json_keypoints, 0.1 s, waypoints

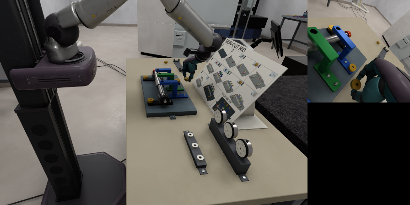R 610 38 942, 1 0 -100, -20 98 0, 12, tips 15 29 124, 15 67 125, 6 44 66, -9 40 58, -20 38 54. Base. Camera 241 -740 1331, 20 81 -55, 98 -22 4
{"arm": {"points": [608.7, 38.3, 1062.3, 613.3, 22.5, 942.3, 606.8, 53.7, 942.2], "thumb": [15.4, 28.6, 124.0], "index": [15.4, 66.6, 125.1], "middle": [6.3, 44.2, 65.8], "ring": [-9.3, 40.4, 58.2], "little": [-20.3, 37.9, 54.1]}, "base": [0.0, 0.0, 0.000]}

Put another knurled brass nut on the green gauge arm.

{"arm": {"points": [581.4, 24.2, 1064.9, 585.2, 14.6, 944.9, 579.2, 33.7, 944.9], "thumb": [16.2, 36.6, 122.0], "index": [16.6, 58.6, 122.8], "middle": [6.2, 44.3, 66.6], "ring": [-9.5, 39.8, 58.5], "little": [-20.0, 38.5, 54.6]}, "base": [0.0, -0.1, -0.001]}
